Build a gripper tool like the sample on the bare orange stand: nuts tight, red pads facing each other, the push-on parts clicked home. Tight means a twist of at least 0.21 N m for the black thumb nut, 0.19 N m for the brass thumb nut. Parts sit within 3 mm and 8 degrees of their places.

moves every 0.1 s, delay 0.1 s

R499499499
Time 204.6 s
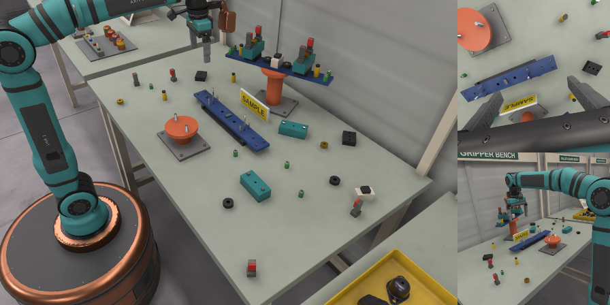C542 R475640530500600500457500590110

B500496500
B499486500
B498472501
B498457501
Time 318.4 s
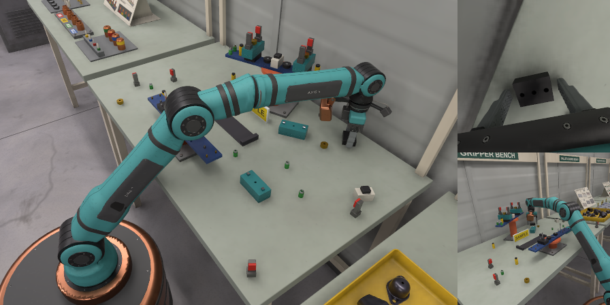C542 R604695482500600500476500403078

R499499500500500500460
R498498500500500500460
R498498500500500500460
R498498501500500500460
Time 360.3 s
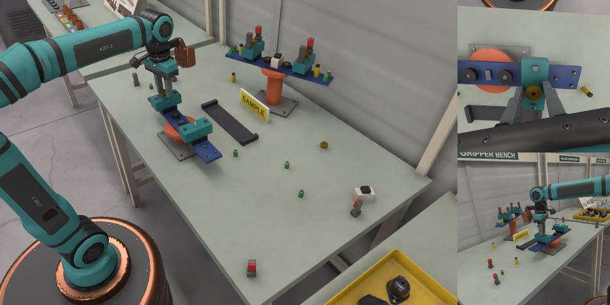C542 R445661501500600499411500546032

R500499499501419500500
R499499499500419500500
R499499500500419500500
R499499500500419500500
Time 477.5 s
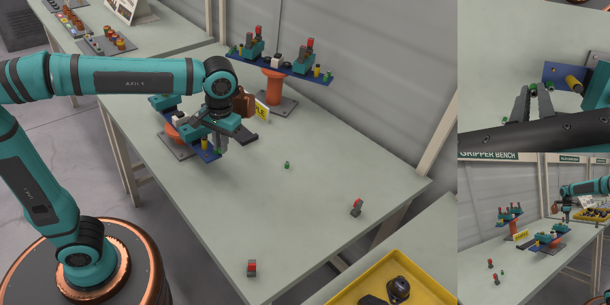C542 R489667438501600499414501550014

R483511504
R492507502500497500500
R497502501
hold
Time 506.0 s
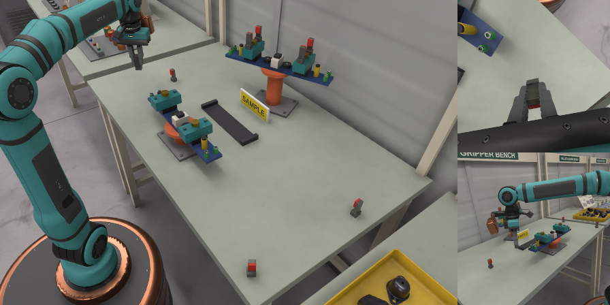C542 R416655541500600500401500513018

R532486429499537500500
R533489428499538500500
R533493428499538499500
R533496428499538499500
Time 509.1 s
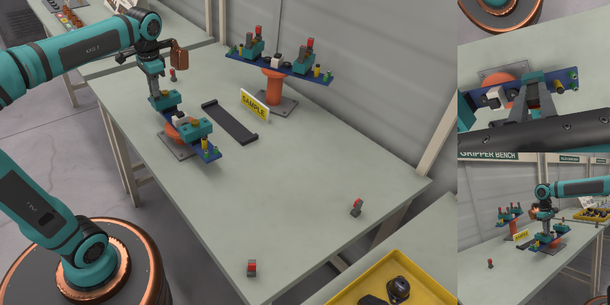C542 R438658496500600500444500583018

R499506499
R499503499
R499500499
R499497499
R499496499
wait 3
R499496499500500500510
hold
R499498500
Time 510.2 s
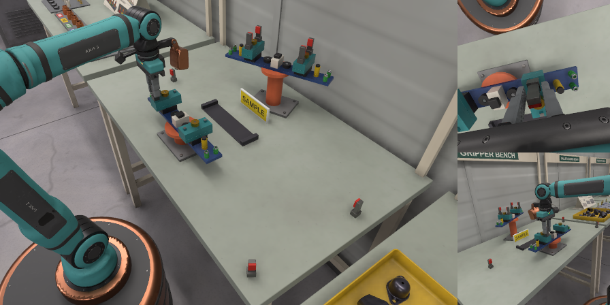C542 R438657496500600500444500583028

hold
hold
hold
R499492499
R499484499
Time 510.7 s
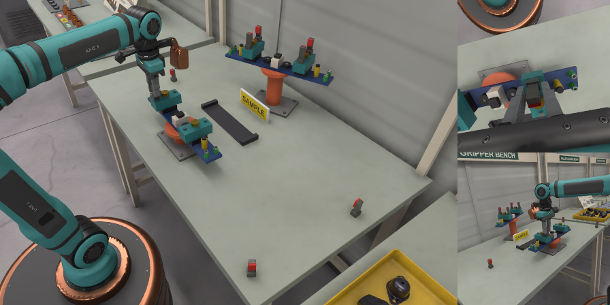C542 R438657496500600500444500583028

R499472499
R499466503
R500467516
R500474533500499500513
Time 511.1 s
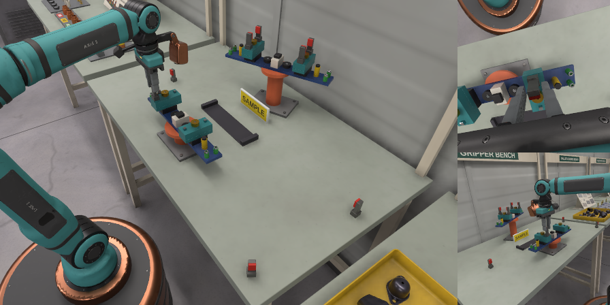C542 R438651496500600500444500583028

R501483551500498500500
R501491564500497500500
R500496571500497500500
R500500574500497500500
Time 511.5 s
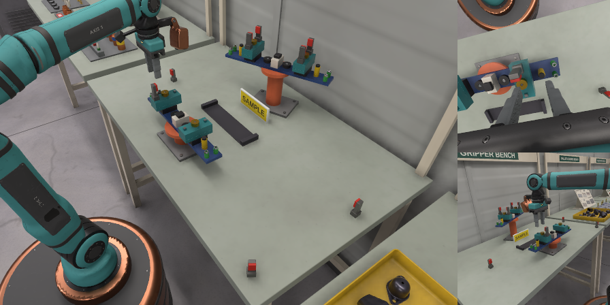C542 R438644510500600500443500582041

R500504575500497500500
R500507575500497501500
R500510575501497501500
R500513574501497501500
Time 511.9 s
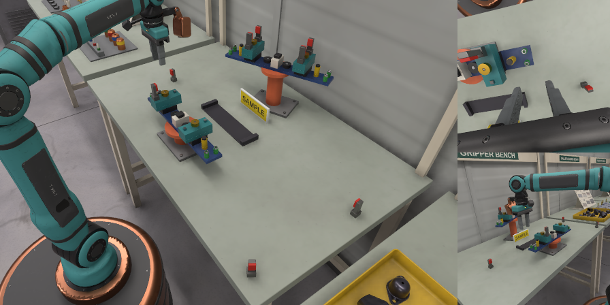C542 R438646533500600499440501580041

R501517573501497500500
R501521572501497500500
R501526570501497500500
R500531568501497500500
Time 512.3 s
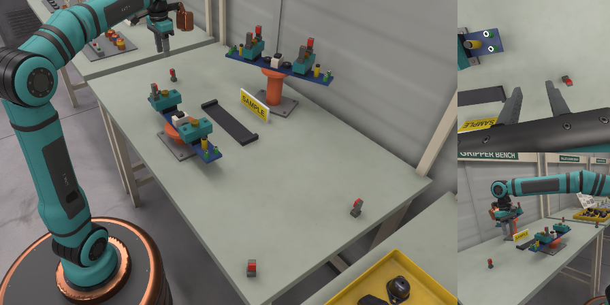C542 R439650552500600499438500578041

R500538563501497500500
R500544558501497500500
R501551547
R501554537
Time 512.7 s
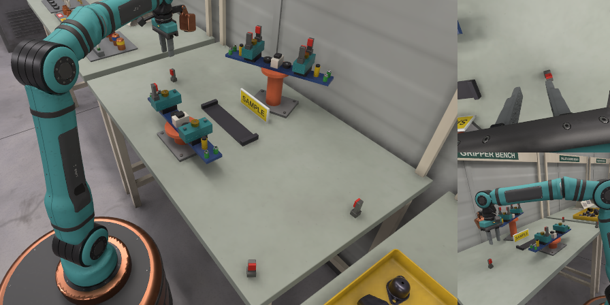C542 R439662574500600500435500576041

R500549523
R499539513
R499523504
R499512501
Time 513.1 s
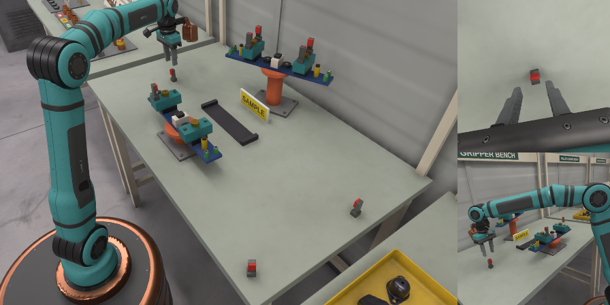C542 R439676582500600500434500576041

hold
hold
R500499499
hold
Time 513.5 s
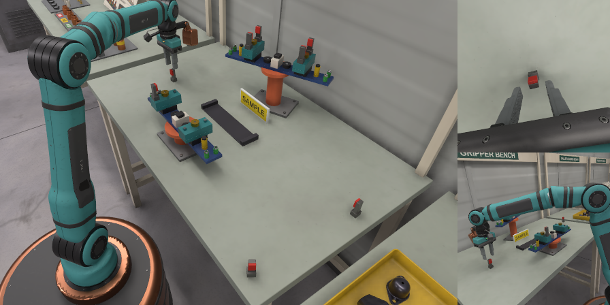C542 R439679583500600500435500576041

hold
hold
R500498498
hold
R500498497
R500498498
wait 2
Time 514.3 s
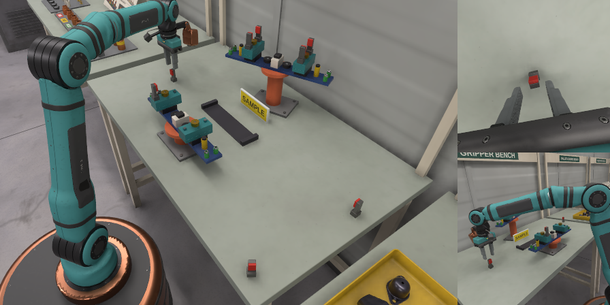C542 R439679582500600500435500576041

R500504499500498500500
R499511500500497500500
R499522500
R499529500500498500500
R500529499
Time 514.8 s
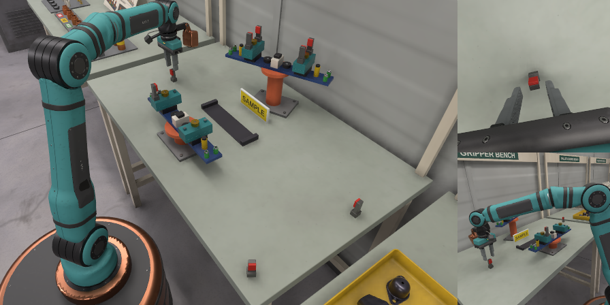C542 R439682582500600500433500574041

R500525499
R500517499
hold
hold
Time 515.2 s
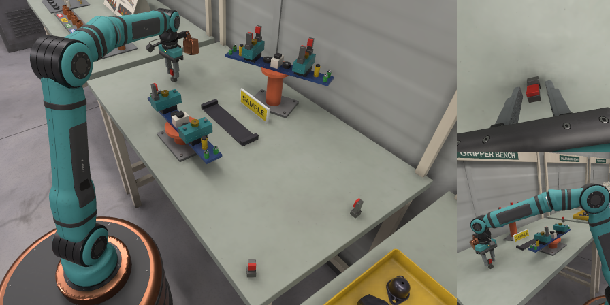C542 R439690583500600500432500574041

hold
hold
R499499499500500500460
hold
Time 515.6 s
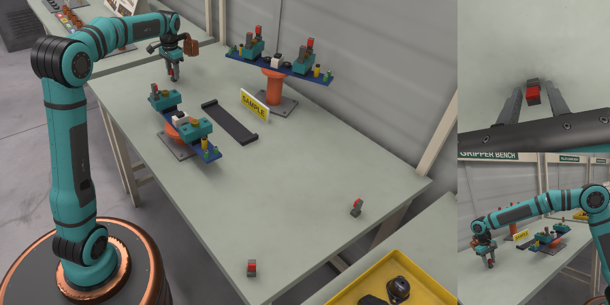C542 R439691583500600500432500574041

hold
hold
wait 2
R500490498
R500480497
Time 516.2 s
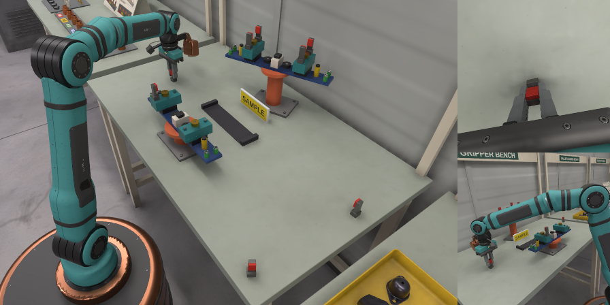C542 R439691583500600500432500574018

R501461493
R502446486
R504435475500501500500
R505433464500502500500
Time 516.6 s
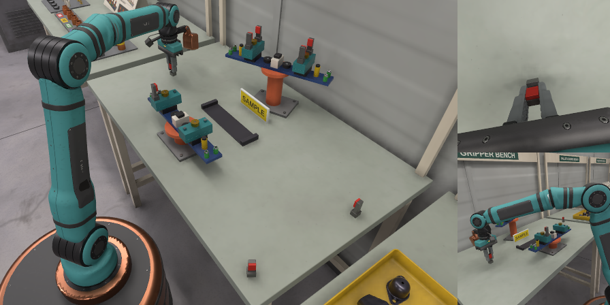C542 R440681581500600500432500574018

R507438452500503500500
R509444442500503500500
R511453435500504500500
R511460430499504500500
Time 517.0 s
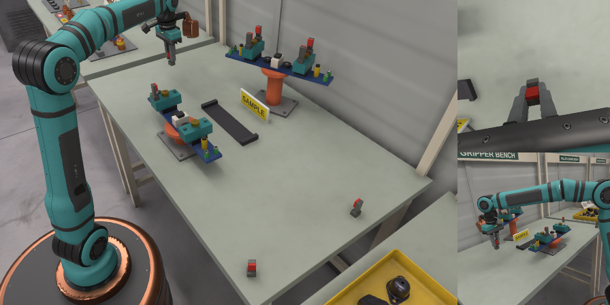C542 R442663567500600500434499576018

R512467426499504500500
R512473424499504499500
R513478421500504499500
R513483420500504499500
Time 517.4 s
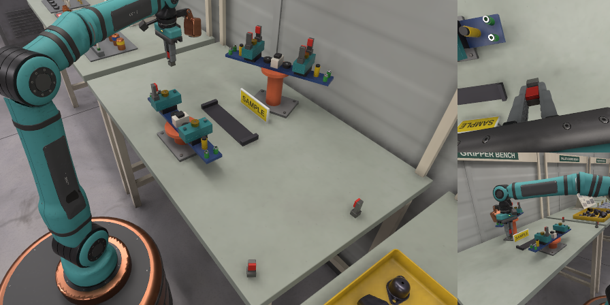C542 R446653546500600500438500578018

R513488419500505500500
R513493420499505500500
R513499423499505500500
R511504430
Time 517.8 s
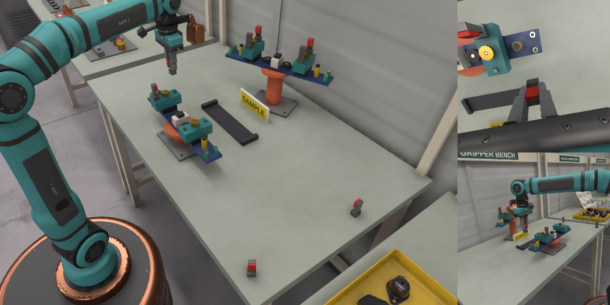C542 R450650520499600500442499582018

R508509446499503499500
R505512465
R503510482
R501506492500500500500
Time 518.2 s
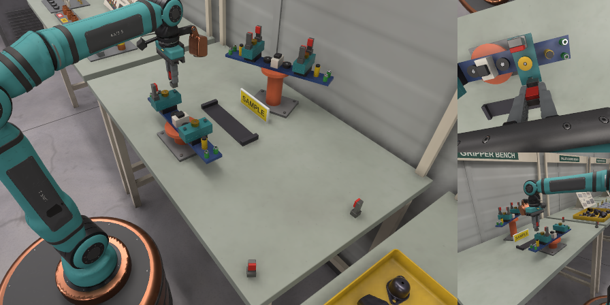C542 R453653507500600500444500583018

hold
hold
hold
hold
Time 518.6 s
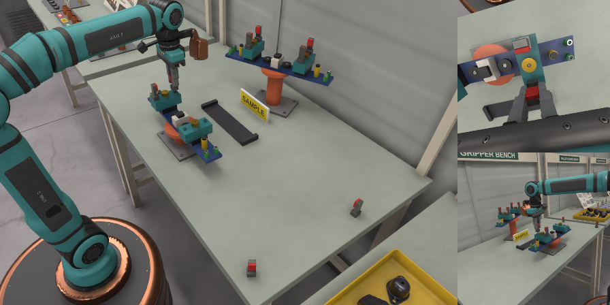C542 R453654506500600500444500583018

hold
hold
R499500500
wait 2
R499503500
R499506499
R499510499
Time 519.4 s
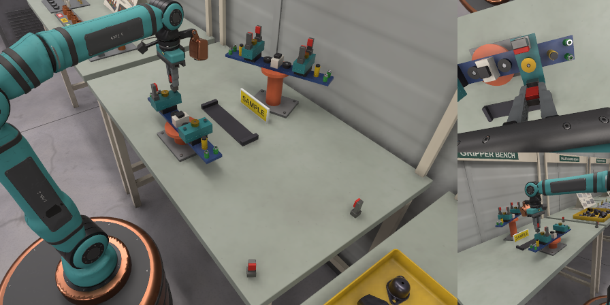C542 R453654506500600500444500583018

R499512499
R499512499
R499512499
R499510499
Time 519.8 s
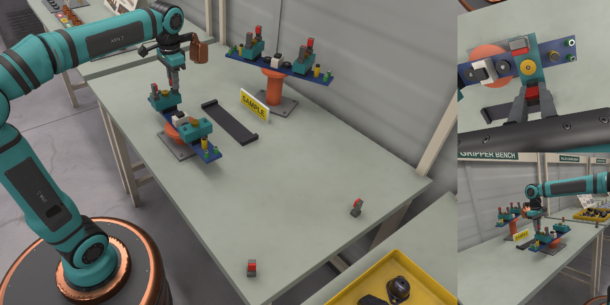C542 R453657506500600500444500583018

hold
R499507499
R499503499
R499500499
R499497499
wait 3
R499497499500500500510
hold
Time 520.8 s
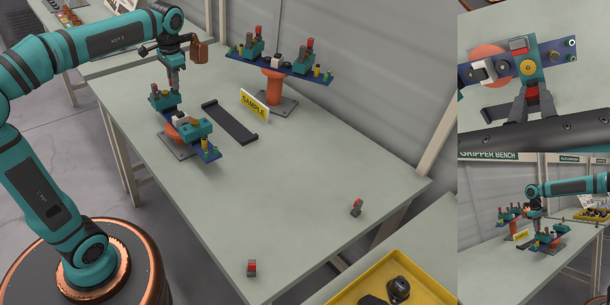C542 R453657506500600500444500583018

hold
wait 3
R500491499
R500482499
R501471498
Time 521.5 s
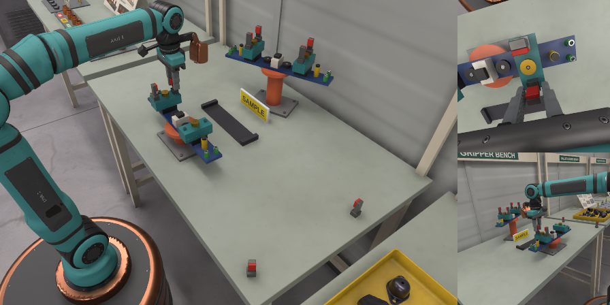C542 R453657506500600500444500583028

R504465496500498500500
R516468486500494500500
R531476475500489500513
R546485463500484500500
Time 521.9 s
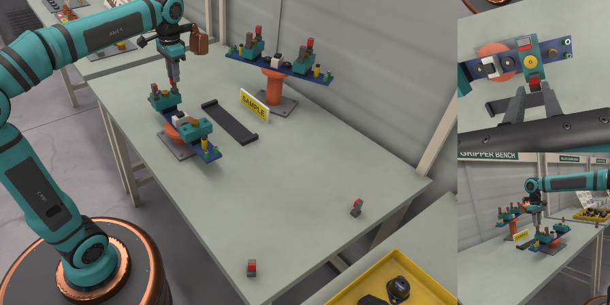C542 R455647504500600500442500581028

R555490456500481500500
R560494451500479500500
R562496450500478499500
R563498449500477499500
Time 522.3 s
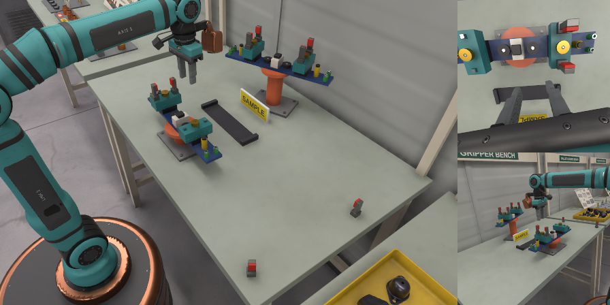C542 R471644492499600500428499569041

R563500449499477499500
R563500449499477499500
R563501449499478499500
R564502449499478499500
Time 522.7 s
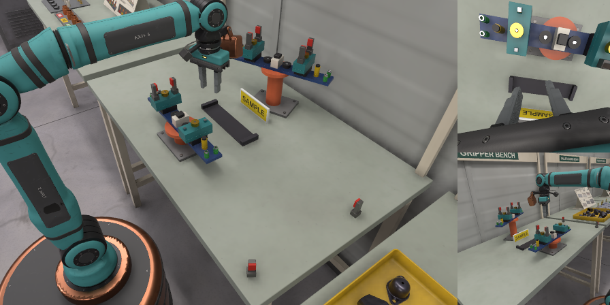C542 R490644478499600500413499550041

R564503449499478499500
R564505449499477500500
R563505450500477500500
R563506450500477500500
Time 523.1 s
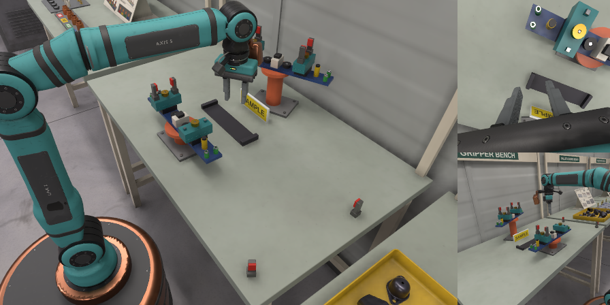C542 R507645465500600500405500532041

R563507450500478499500
R563508450499478499500
R562509450499478499500
R562510450499478499500
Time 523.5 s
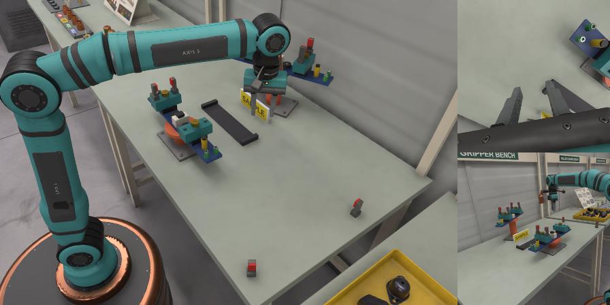C542 R528647448500600501400500506041

R562511450499478499500
R562513451499478500500
R562514451500478500500
R562516452500478500500
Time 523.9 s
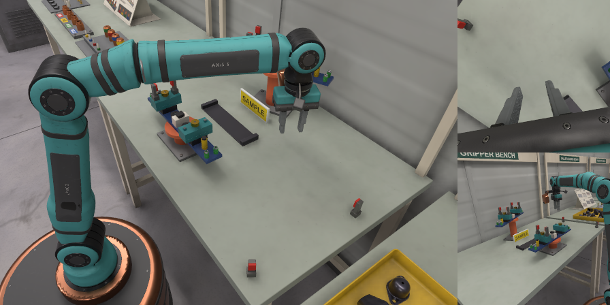C542 R547651434500600500401500484041

R561518452500479499500
R560521452499479499500
R559524453499479499500
R557529455499479499500
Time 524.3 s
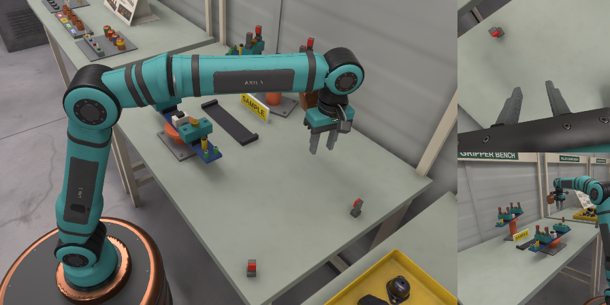C542 R565657419500600501407500462041

R555534457500480499500
R549541461500482500500
R542546467500485500500
R529545477499490500500
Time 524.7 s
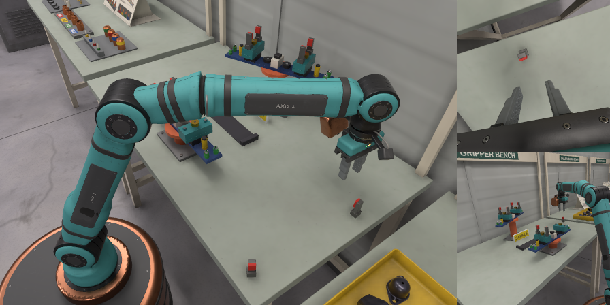C542 R582667407500600501417500444041

R517537486499494499500
R507523493
R502511498
hold
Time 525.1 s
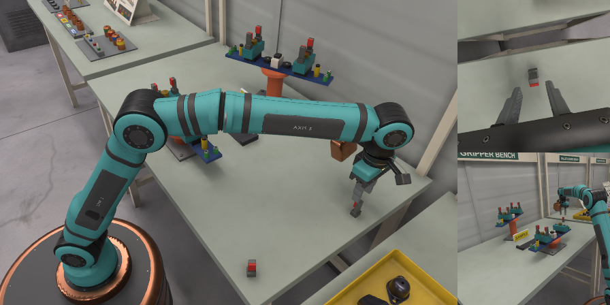C542 R588678402500600500421500439041

hold
hold
hold
hold
hold
